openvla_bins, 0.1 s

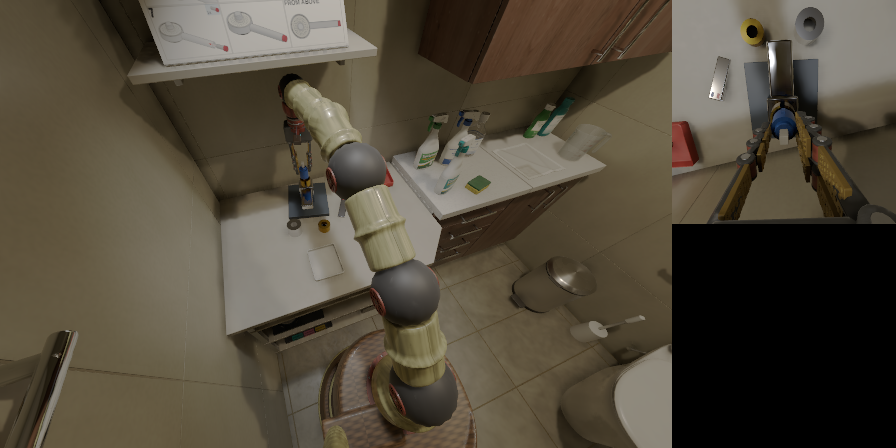R -129 -225 878, -1 61 79, -99 9 -8, 32. Base. Camera 756, 0 -61 -79

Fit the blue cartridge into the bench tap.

128 128 129 128 128 128 41 128 128 128
